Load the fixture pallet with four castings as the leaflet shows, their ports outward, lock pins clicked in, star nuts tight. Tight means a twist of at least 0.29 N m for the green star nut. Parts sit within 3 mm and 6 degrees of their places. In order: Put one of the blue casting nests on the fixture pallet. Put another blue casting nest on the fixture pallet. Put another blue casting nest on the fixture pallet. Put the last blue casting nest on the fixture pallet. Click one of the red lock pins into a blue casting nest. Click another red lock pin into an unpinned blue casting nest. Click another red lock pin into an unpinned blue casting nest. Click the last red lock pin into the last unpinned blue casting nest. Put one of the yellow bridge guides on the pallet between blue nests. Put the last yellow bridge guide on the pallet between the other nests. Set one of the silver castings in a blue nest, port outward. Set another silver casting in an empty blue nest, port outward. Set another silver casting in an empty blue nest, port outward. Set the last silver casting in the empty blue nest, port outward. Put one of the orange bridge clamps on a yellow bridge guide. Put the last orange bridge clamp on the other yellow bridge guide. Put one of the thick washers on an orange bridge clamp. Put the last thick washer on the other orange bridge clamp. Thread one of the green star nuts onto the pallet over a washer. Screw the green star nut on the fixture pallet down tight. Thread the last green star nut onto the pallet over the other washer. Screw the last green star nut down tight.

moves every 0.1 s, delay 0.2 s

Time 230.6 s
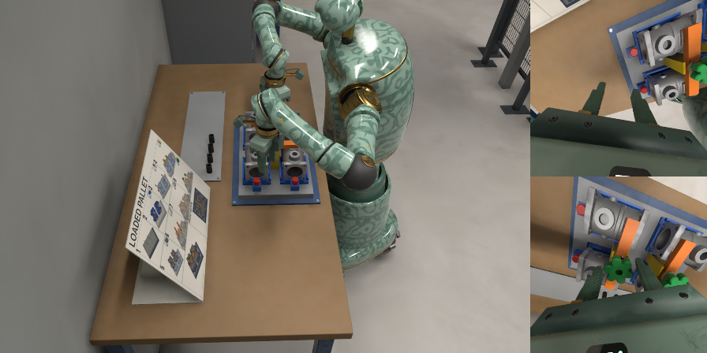C546 R504735551500600500555500417057e497676622 L498730482500600500553500585046e556700445

R500499500500501500460
R500499500500500500460
R501499500500500500460
R501499500500500500490
R501499500500504500490
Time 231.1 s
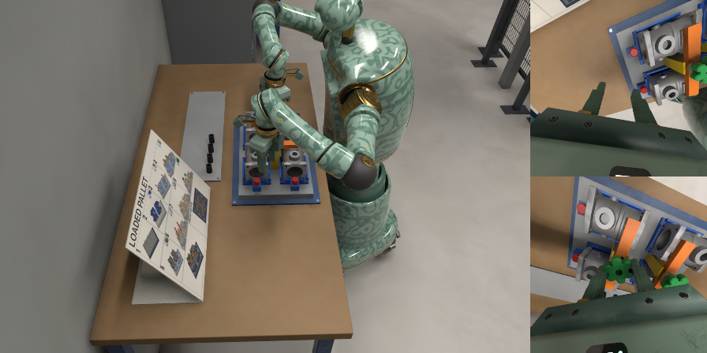C546 R504735551500600500555500417043e497676622 L498730482500600500553500585046e556700445

R501499500500523500490
R501499500500543500500e497507499
R501499500499552500500
R501499500499555500500
R501499500499555500500
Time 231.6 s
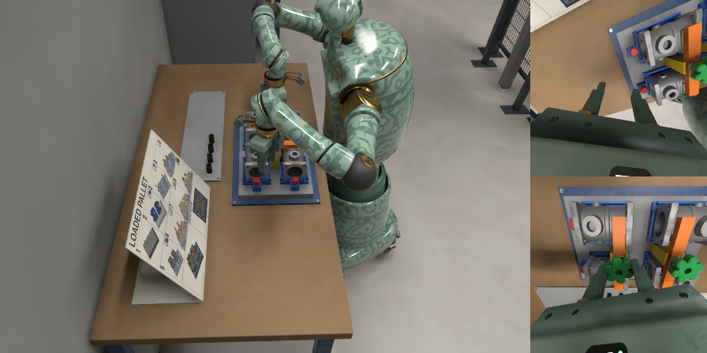C546 R504735551500600500515500401043e497678622 L498730482501600500553499585046e556700445

R501499501499554501500
R501499501499554501500
R501499501499555501500
R501499501499554501500
R502499501500554501500
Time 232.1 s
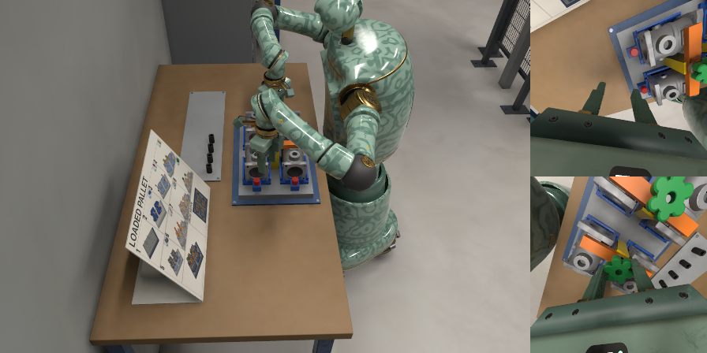C546 R504735550501600500423501436043e496680622 L498730482501600500553499585046e556700445

R502499501500554501500e497508501
R502499502500554501500
R502499502500554501500
R503499502500554502500
R503499501500554501500
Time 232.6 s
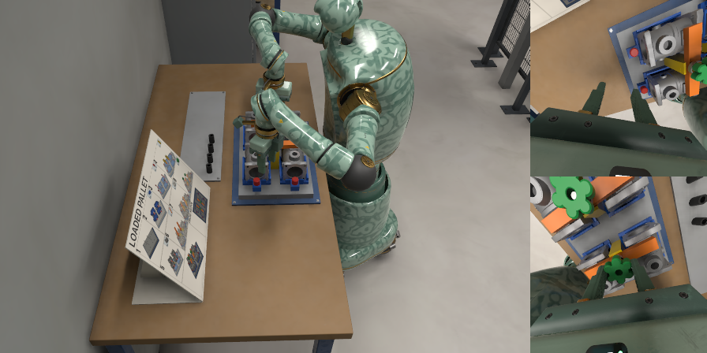C546 R504735550501600500409501542043e494684622 L498730482501600500553499585046e555700445

R503499501500554501500e498509497
R503499501500554501500
R504499501500554501500
R504499501501554501500
R504499500501554501500
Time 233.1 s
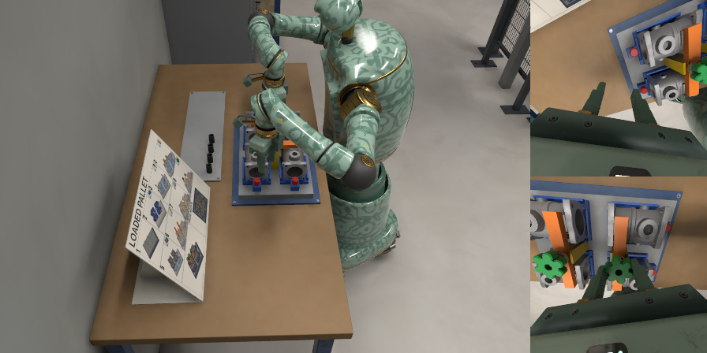C546 R503735551500600499490501599043e493689622 L498730482501600500553499585046e556699445

R504499500500554501500e498513497
R504499500500554500500
R504499499500554500500
R504499499500554500500
R504498499500554500500
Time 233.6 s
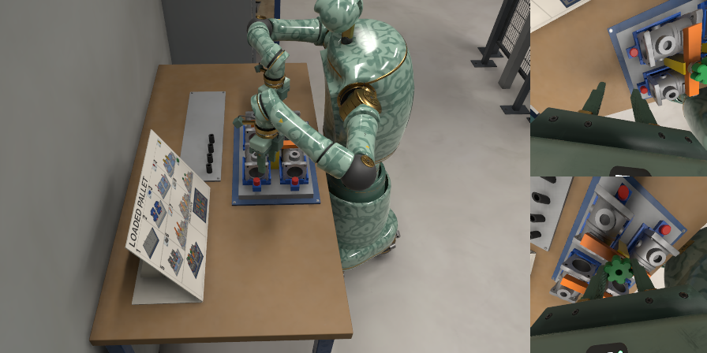C546 R503735551500600500573500568043e492694621 L498730482501600500553499585046e556699445

R504498499499550500514
R503498498499531500500
R503499499500511500500
R501500500
R500500500500496500500
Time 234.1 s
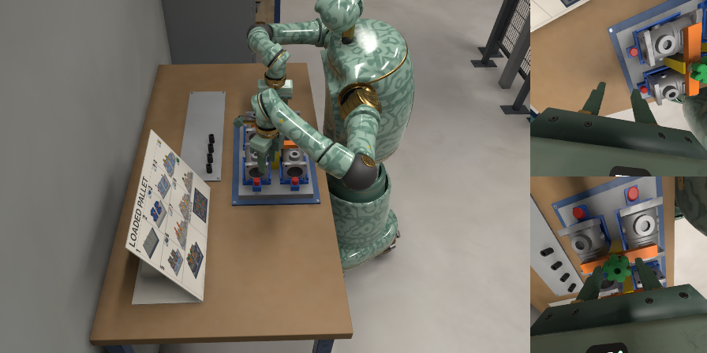C546 R504735550500600500600500496057e492699619 L498730482500600500553500585046e556699445

R500499500500476500500
R501500501500456500500e500493502
R501500501500447500500
R500500501500445500500
R500499500500445500500
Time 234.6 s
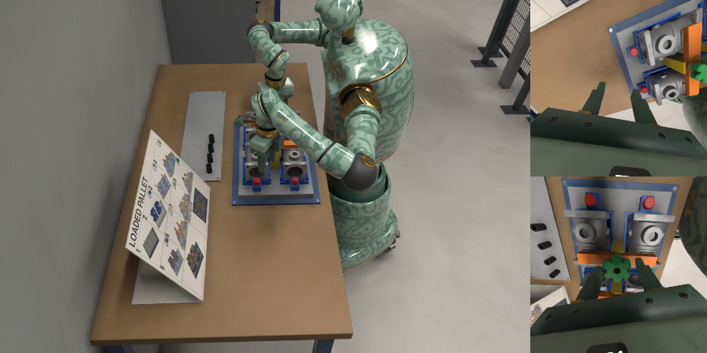C546 R504735551500600500587500548057e492696620 L498730482501600500553500585046e556700445

R501499500501445500500
R500499500501445500500
R500499501500445500500e501493503
R500500501500445500500
R501500500500445500500
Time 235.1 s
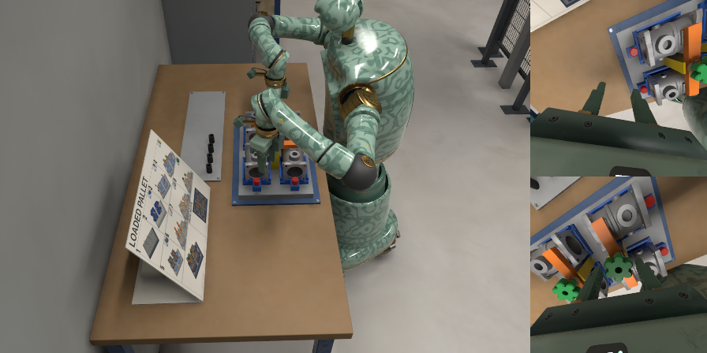C546 R504735550500600501512499599057e493690621 L498730482500600500553500585046e556700445

R501499500500445500500
R501499501500445500500
R500499501500445500500
R500500500501445500500
R500499500501446500500e502495499
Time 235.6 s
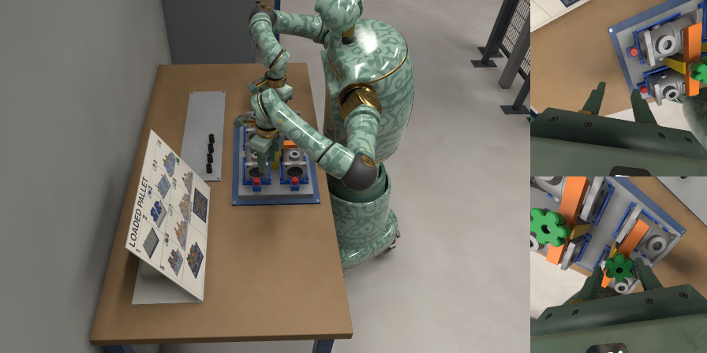C546 R504735551500600500420500560057e494685622 L498730482500600500553500585046e556699445

R501499500500446499500
R500499501500445499500
R500500501500445500500
R501500500500445500500
R500499500500445500500
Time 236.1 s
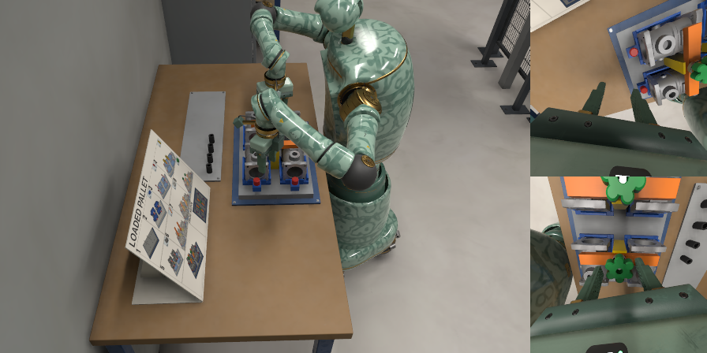C546 R504735551500600500407500462057e495681622 L498730482500600500553500585046e556700445

R500499500501445500500
R501499500501445500500
R501499500500445500500e500500499
R500500501500445499500
R500500501500445500500
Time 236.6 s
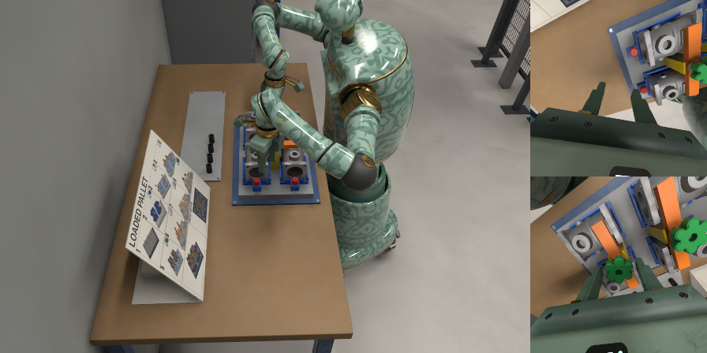C546 R504735550499600500486500401057e497678622 L498730482500600500553500585046e556700445

R500499500500449500500
R501499500501468500500
hold
R501500500500499500500
hold
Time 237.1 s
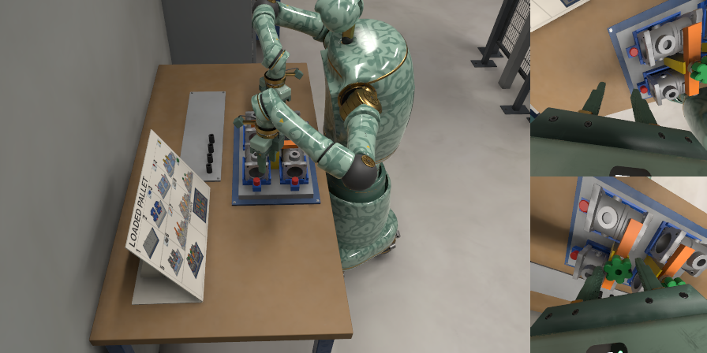C546 R504735551500600500562500421057e497677622 L498730482500600500553500585046e556699445

R500499501500500500460
R500499501500500500460
R501499500500500500460
R501499500500500500490
R501499500500504500490
R501500500500523500490
